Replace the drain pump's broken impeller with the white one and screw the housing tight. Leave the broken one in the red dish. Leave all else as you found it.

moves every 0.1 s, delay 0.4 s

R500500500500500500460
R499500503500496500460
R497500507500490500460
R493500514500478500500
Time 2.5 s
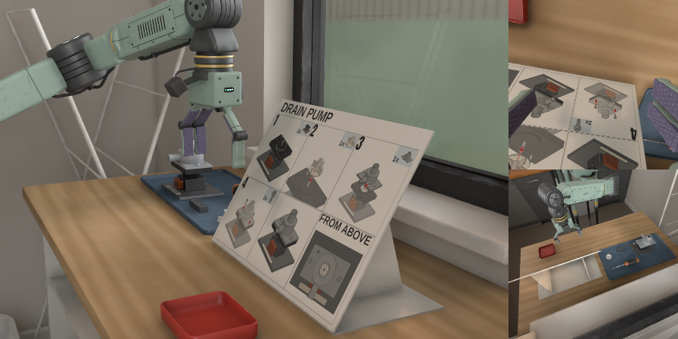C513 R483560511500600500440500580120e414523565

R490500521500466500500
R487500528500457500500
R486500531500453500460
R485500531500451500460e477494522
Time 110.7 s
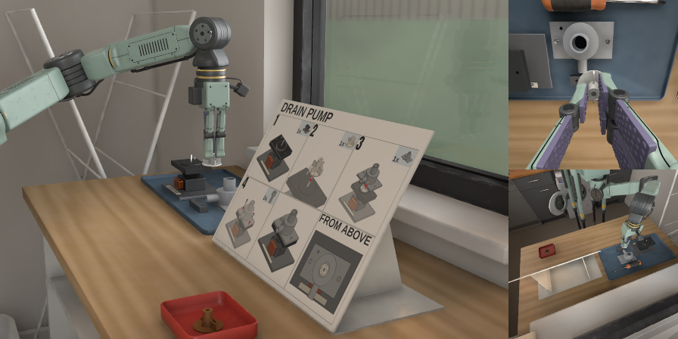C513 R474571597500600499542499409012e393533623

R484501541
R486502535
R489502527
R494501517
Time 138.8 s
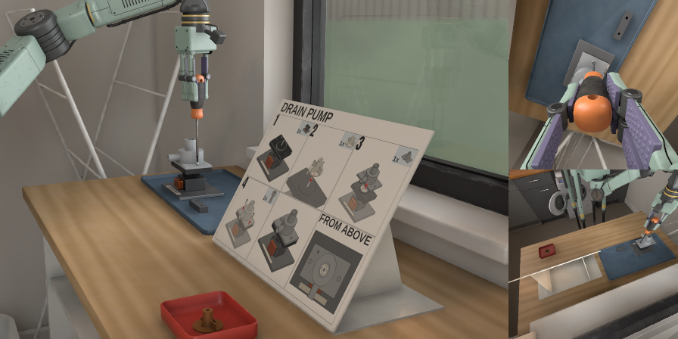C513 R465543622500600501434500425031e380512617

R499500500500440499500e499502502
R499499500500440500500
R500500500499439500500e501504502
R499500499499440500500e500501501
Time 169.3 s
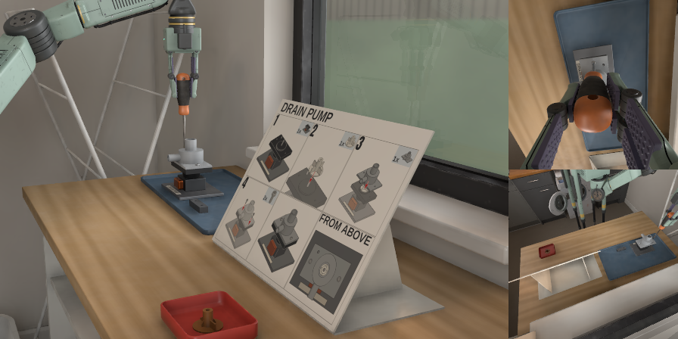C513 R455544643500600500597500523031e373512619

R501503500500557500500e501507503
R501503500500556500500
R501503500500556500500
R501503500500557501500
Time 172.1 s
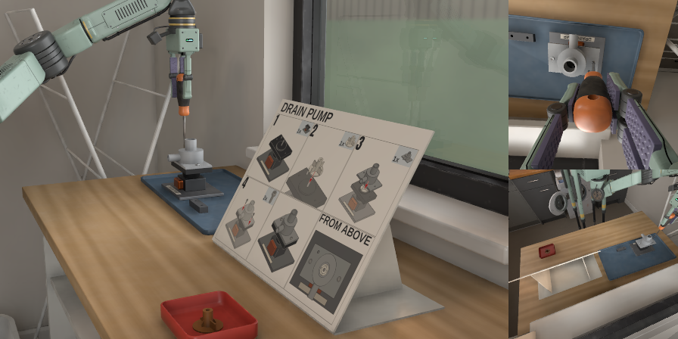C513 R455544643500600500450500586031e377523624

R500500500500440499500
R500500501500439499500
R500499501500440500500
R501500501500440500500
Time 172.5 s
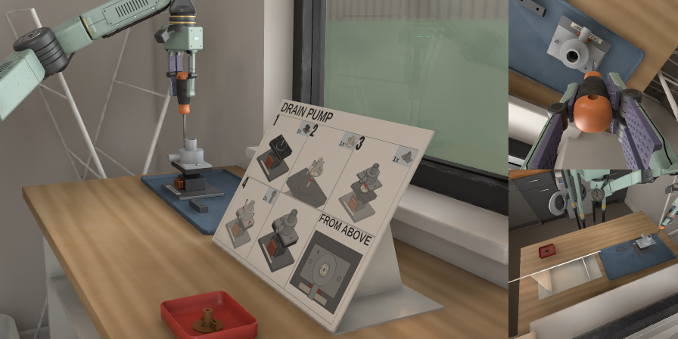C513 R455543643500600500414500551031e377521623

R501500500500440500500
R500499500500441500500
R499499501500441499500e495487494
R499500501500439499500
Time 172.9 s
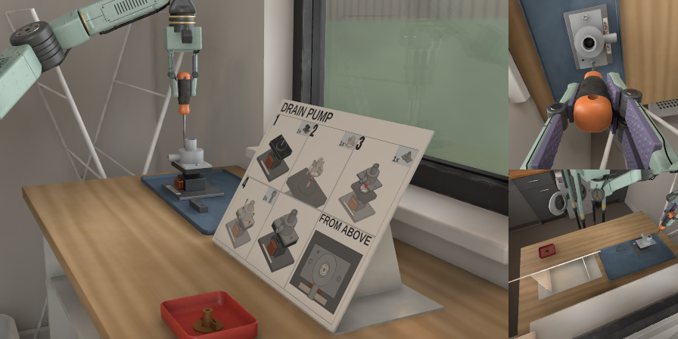C513 R456543643500600500406500465031e375518622

R499500500500440500500e498494497
R500499500500440500500e500499499
R500500501500439500500
R499500501500439500500e500501501
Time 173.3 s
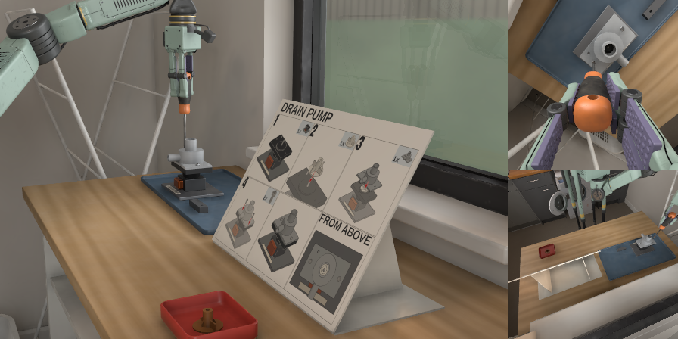C513 R456543643500600500467500406031e374514620

R499499500500439500500
R500500499500440500500e500503502
R499500500500441500500
R499500500500440500500e499500500
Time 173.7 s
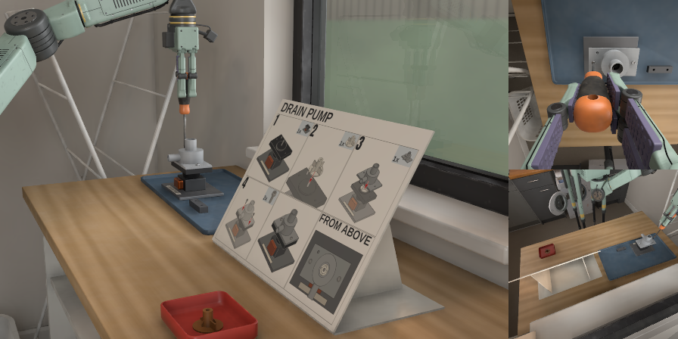C513 R455543643500600500551500414031e374511618

R499499499500440500500e499500500
R500500499500440500500
R500500500500444500500e500502501
R500503500500469500500
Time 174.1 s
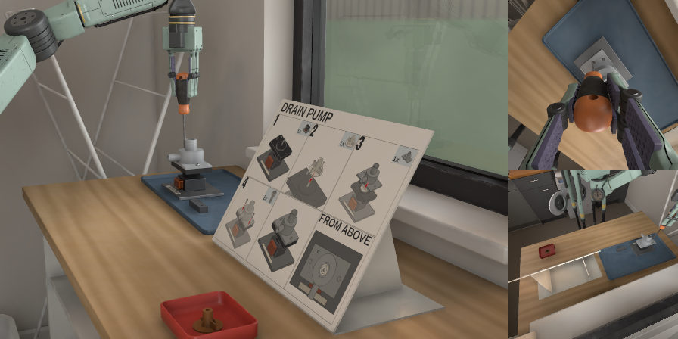C513 R455543643500600500599500485031e373512619

R500506500500497500500
R500504500500528500500
R500503500500549500500
R501503500500559501500
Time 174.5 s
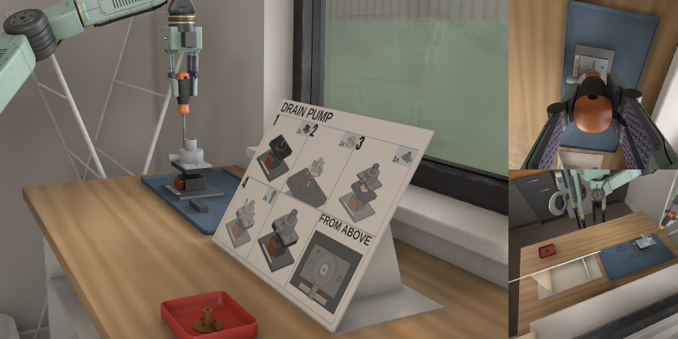C513 R455543643500600500579500561031e373511619

R501502501500561501500
R500502501499560500500
R500503501499561500500
R500503500500562500500
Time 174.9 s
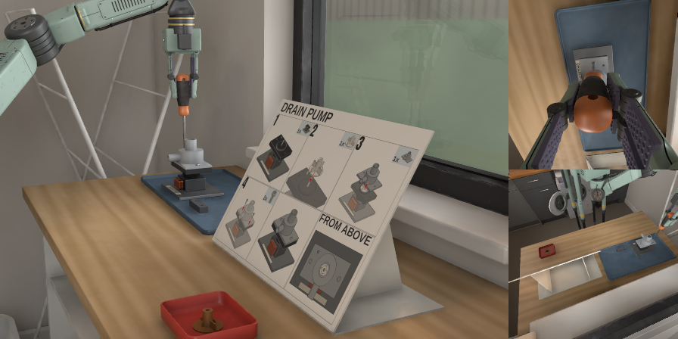C513 R455544643500600500598500519031e373514620

R501502500500562501500
R501502500500562501500
R501503500500561501500
R500503500500561500500
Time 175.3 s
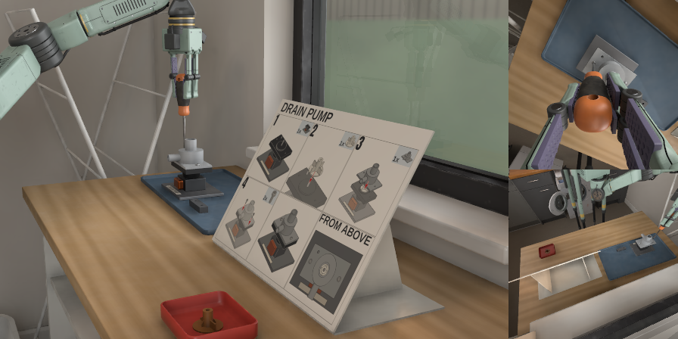C513 R455544643500600500584500446031e374518622

R500503500499562500500
R501503500499561501500
R501503500500562501500e501502500
R500503500500561500500
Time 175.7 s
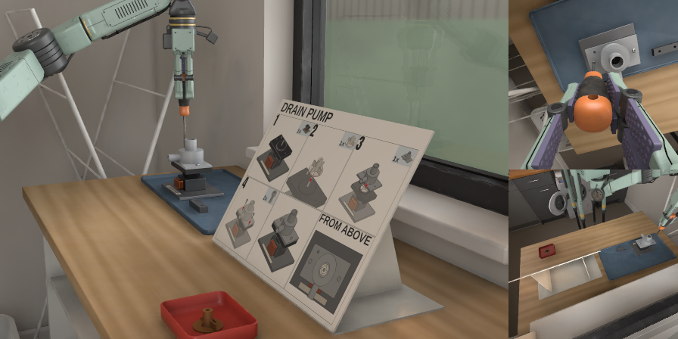C513 R455544643500600501513501401031e376522624

R500503500500561500500e498499500
R500503500500562501500
R501503500500561501500e500501500
R500503500500561500500
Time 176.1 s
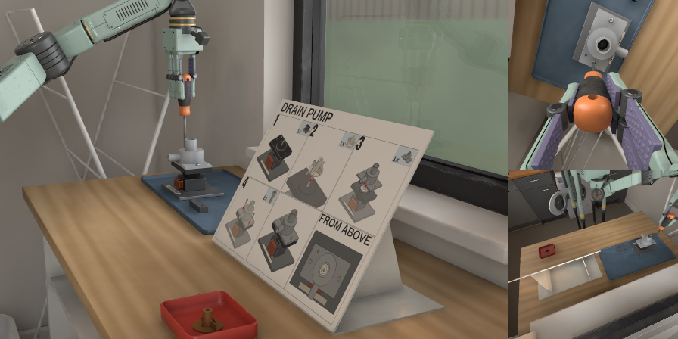C513 R455544643500600500424500435031e377524624

R500503500500561500500e499501501
R500503500500562500500
R500503500500558500500e499499500
R500502500500538500500
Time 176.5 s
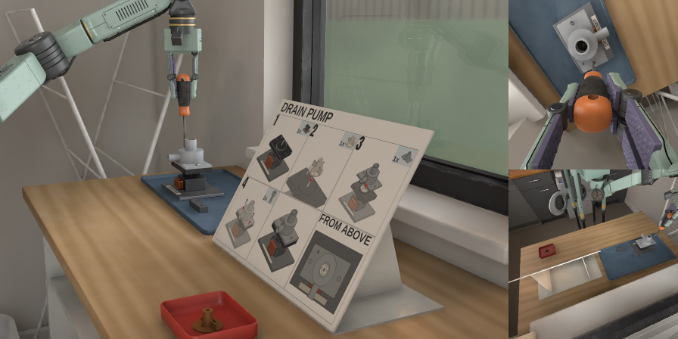C513 R455544643500600500400500506031e377524624

hold
hold
hold
R501499500500496500500
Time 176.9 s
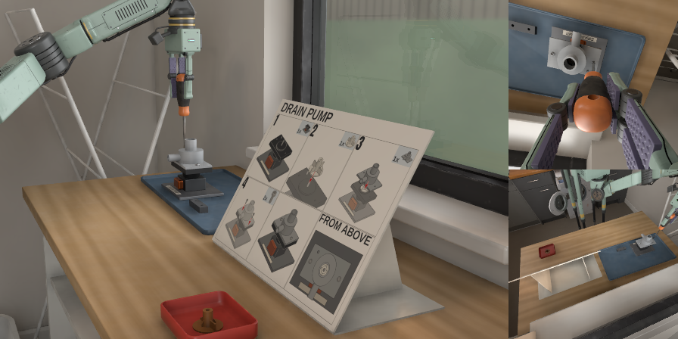C513 R455544643500600500440500580031e377524624

R501497500500489500500
R500496500500470500500
R500497499500451500500
R500499500500442500500
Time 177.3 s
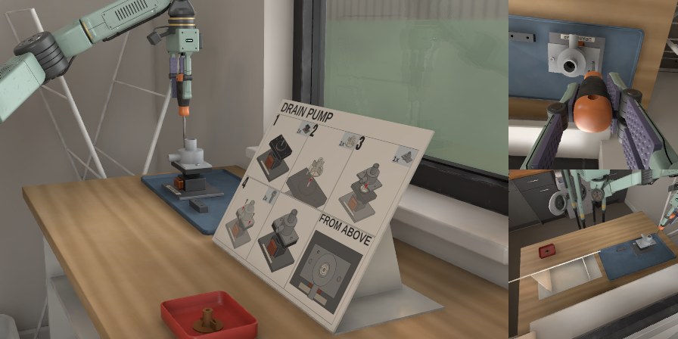C513 R455544643500600500450500586031e376523624

R500500500500440500500
R500500501500440499500
R500499501500439499500
R500499500500439500500e497488495
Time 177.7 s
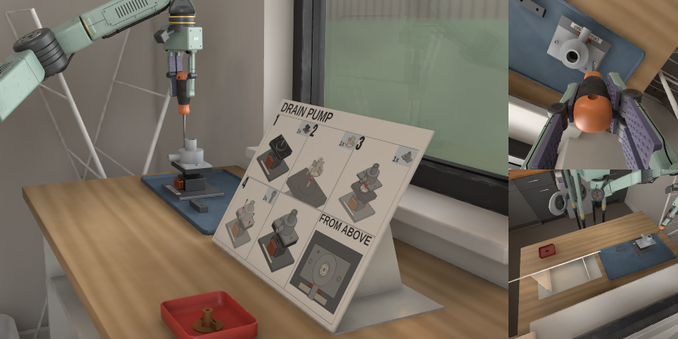C513 R455543643500600500413500550031e377521623

R501500500500440500500
R501500500500439500500
R500500501500439499500
R499499501500439500500
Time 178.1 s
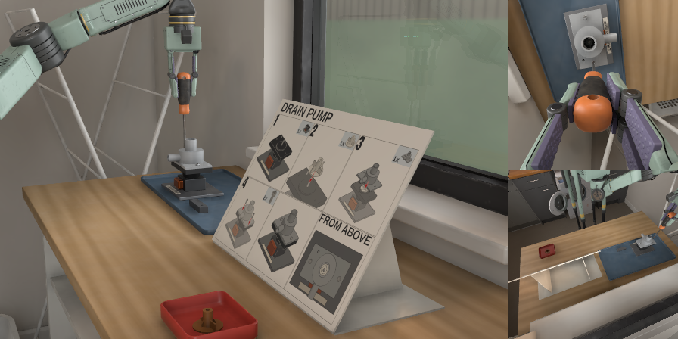C513 R455543643500600500403500476031e375518622

R499499501500439500500e499494496
R500499501500440500500e499497498
R500500500500440499500e498497499
R499500500500439500500e499501501
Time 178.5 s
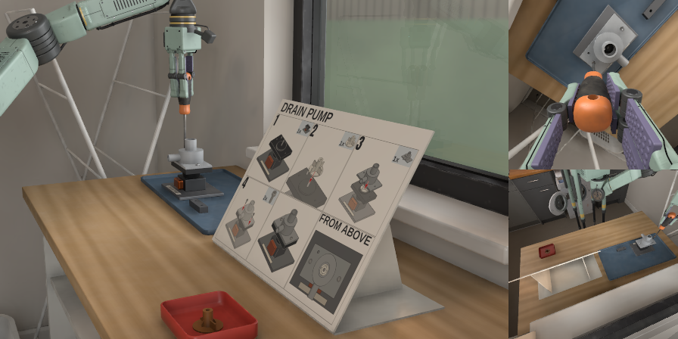C513 R456543643500600500467500406031e374514620

R499500500500439500500
R500500500500440500500e500501500
R499500500500440500500
R499500500500441500500e499500500
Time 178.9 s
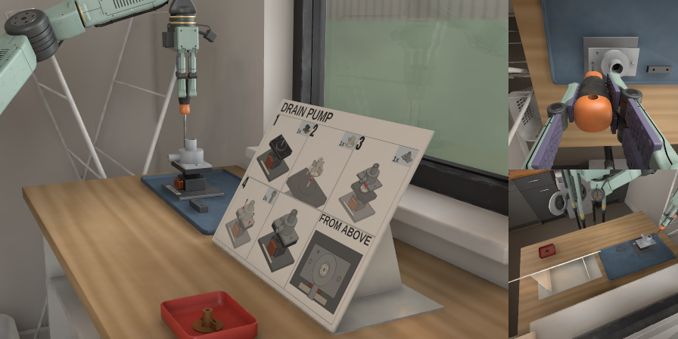C513 R455543643500600500552500414031e374512619

R499499500500440500500e500502501
R500500499500439500500
R500501500500444500500e500502502
R500502499500469500500
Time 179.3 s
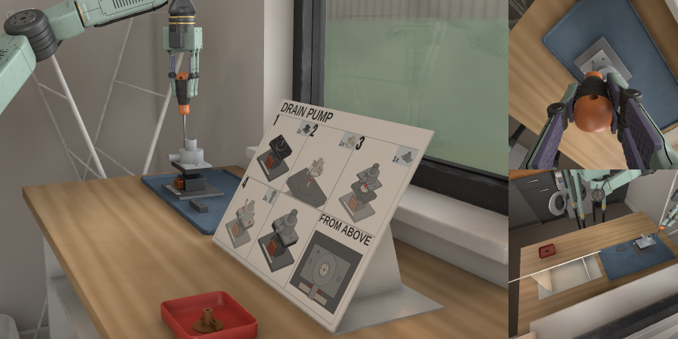C513 R455543643500600500599500484031e373511618

R500505500500498500500
R500505500500528500500
R500502500500549500500
R501502501500559501500
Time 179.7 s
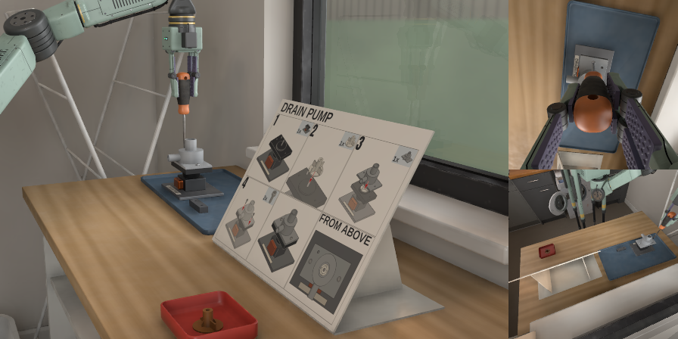C513 R455543643500600500579500561031e373512619

R501502501500561501500
R500502501500561500500
R500502500500561500500
R500502500499561500500
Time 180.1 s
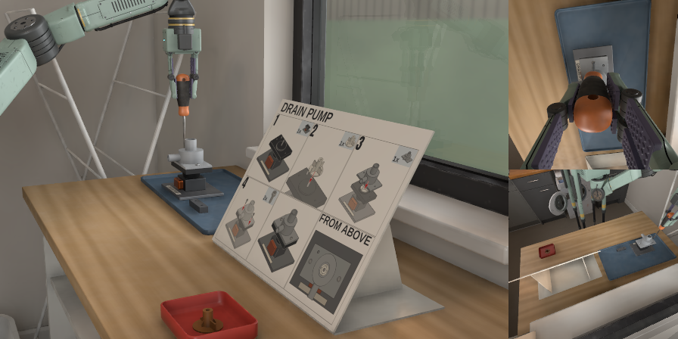C513 R455544643500600500598500520031e373514620

R501502500500561501500
R501502500500560501500
R501502500500561501500
R500502500499562500500
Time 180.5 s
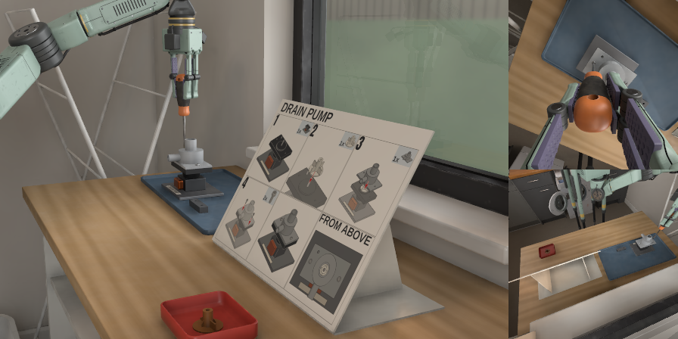C513 R455544643500600500577500437031e374518622

R500502500499561500500e499501500
R500502500500561500500
R500502500500560501500
R501502500500561501500
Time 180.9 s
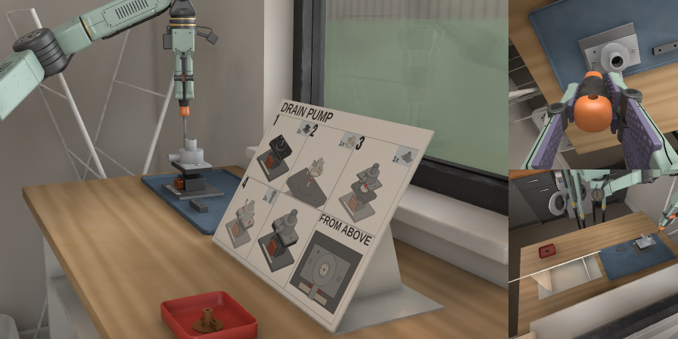C513 R456544643500600500501500400031e376522624

R500502500500561501500e499497499
R500502500500561500500e496495499
R500502500500561500500
R500502500500560501500e500501500
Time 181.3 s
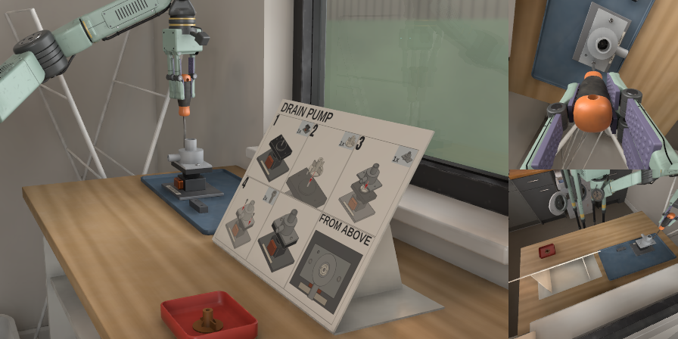C513 R455544643500600500424500436031e376523624

R500502500500561501500e497497498
R500502500500561500500
R500502500500556500500
R500502500500537500500
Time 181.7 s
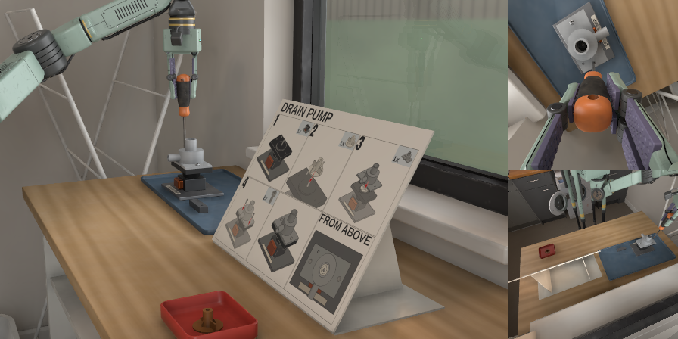C513 R455544643500600500401500517031e376522624

hold
R500502500500503500500
hold
hold
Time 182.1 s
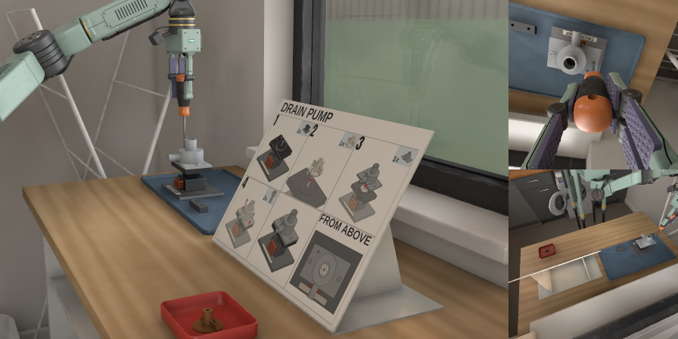C513 R455544643500600500446500584031e376523624

R500499500500495500500
R500497500500487500500
R500496500500469500500
R501497500500452500500
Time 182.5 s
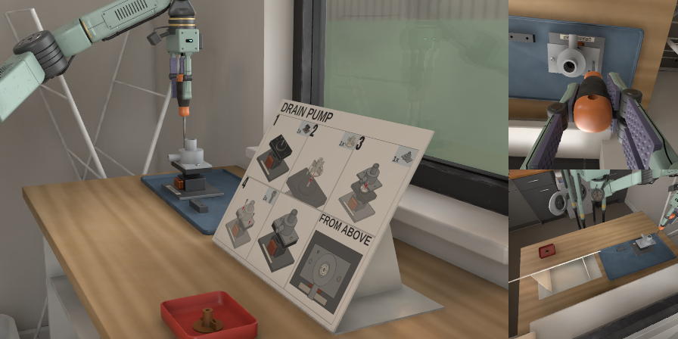C513 R455544643500600500451500587031e376523624

R501499500500441500500
R500500500500441499500
R500500501500441499500
R500499501500441500500
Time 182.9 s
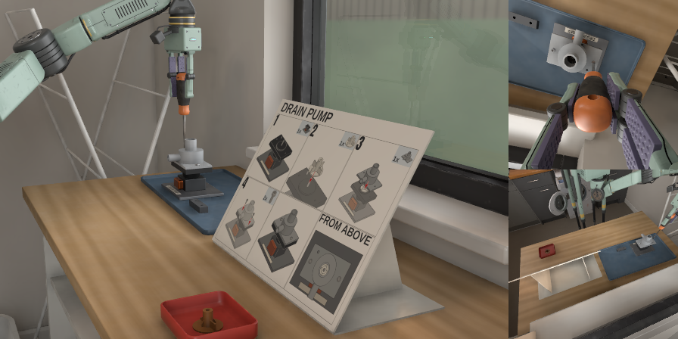C513 R455544643500600500426500567031e376522624

R501500500500440500500
R500500500500439500500
R499499500500441499500
R500499501500439499500
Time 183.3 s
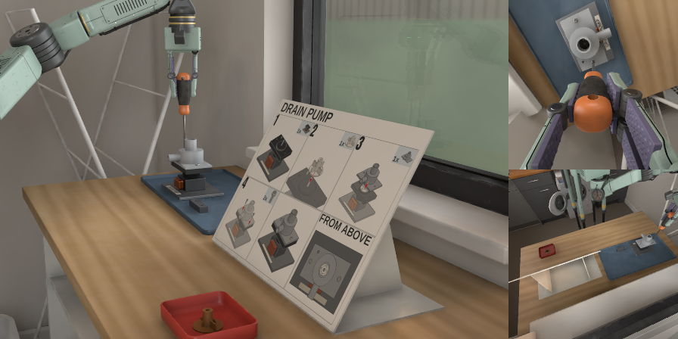C513 R455543643500600500401500487031e375519622

R500499501500440500500e497487493
R500500500500440500500e499494497
R499499500500439500500
R499500501500441499500e499501501
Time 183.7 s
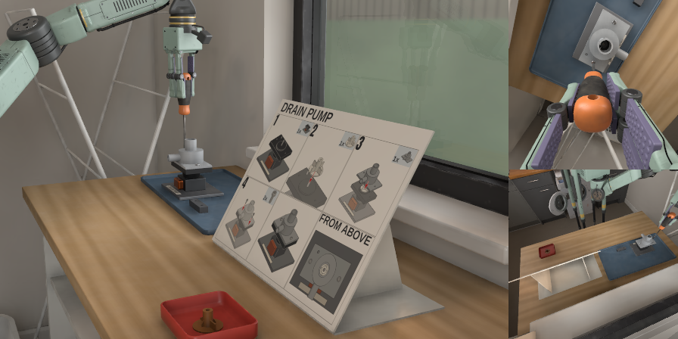C513 R455543643500600500447500415031e374515620

R499500501500439500500e499502501
R499500500500439500500
R500500499500439500500e500500500
R500499499500439500500
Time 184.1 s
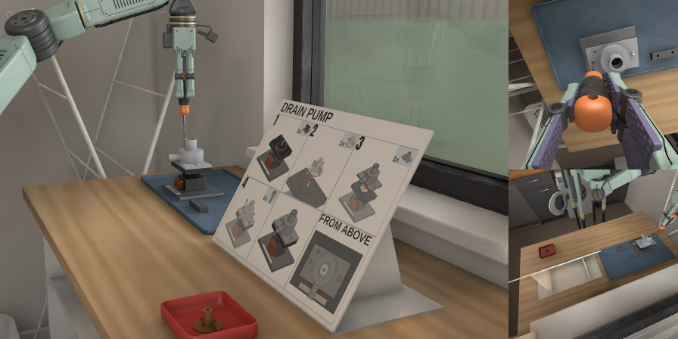C513 R455543643500600500520500402031e374512619

R500500500500441500500e500502501
R500499500500439500500
R500500499500439500500e499501500
R499500499500443500500e500503502
